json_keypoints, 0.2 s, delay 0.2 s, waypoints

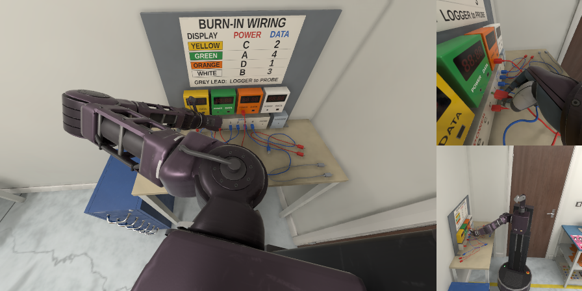R 179 -576 134, 2 -70 -71, -100 -2 -1, 5, tips 11 27 104, 13 51 106, 5 38 52, -9 35 47, -18 35 43. Base. Head -78 52. Camera 66 -76 606, 13 -60 -79, -98 -21 0
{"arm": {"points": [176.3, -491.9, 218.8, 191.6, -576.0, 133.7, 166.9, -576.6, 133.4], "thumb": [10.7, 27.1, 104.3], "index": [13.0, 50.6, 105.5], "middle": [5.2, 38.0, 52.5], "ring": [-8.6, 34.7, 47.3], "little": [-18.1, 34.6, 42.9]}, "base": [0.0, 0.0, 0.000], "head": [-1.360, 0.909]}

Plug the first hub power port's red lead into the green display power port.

{"arm": {"points": [156.1, -509.0, 230.5, 183.5, -590.0, 145.7, 163.9, -594.0, 145.5], "thumb": [13.1, 38.6, 101.0], "index": [14.1, 39.6, 102.2], "middle": [5.2, 38.1, 52.3], "ring": [-8.9, 34.9, 47.1], "little": [-17.6, 33.9, 43.4]}, "base": [0.1, -0.2, 0.001]}
